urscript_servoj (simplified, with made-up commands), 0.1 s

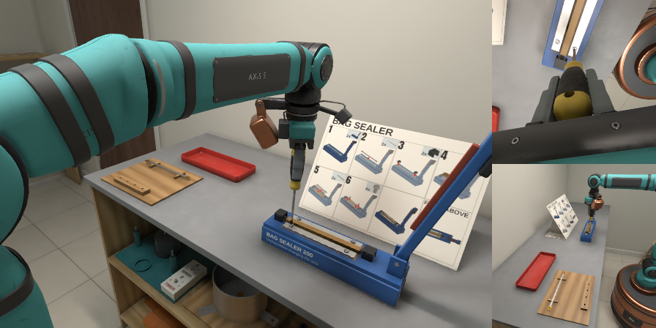R joints 19 -6 97 0 88 -125, 570 -173 222, 1 -1 -100, -96 -28 -1, 31. Base. Camera -42 -281 518, 85 32 -42, 36 -93 2
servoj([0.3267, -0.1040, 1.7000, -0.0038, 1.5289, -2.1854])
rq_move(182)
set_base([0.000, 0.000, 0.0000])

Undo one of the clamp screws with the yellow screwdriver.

servoj([0.3291, -0.1043, 1.7024, 0.0021, 1.5276, -2.5710])
rq_move(254)
